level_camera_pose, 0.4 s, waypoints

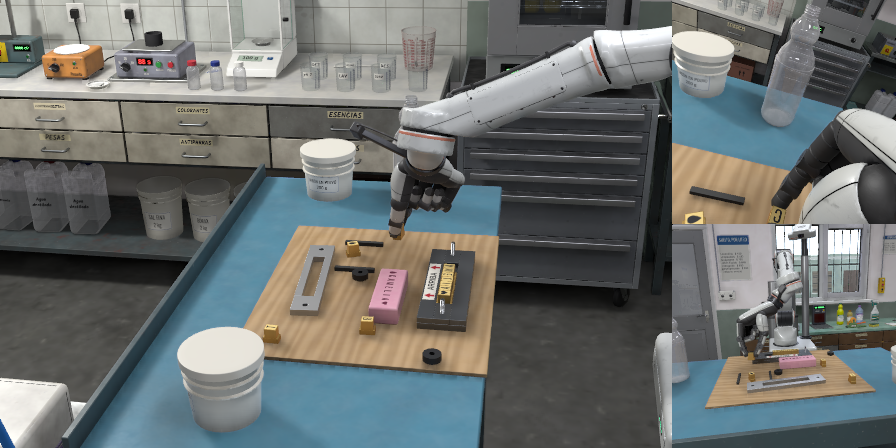R 90 716 1520, -27 95 15, 40 -3 92, 4, tips 21 47 176, 23 83 178, 10 62 92, -14 58 81, -31 58 74. Base. Camera 795, -2 43 90, 100 4 0
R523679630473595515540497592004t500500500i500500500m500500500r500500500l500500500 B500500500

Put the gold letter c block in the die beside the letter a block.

R526678627472596505486491599000t501509498i501490497m500501498r500503498l501500500 B500501500
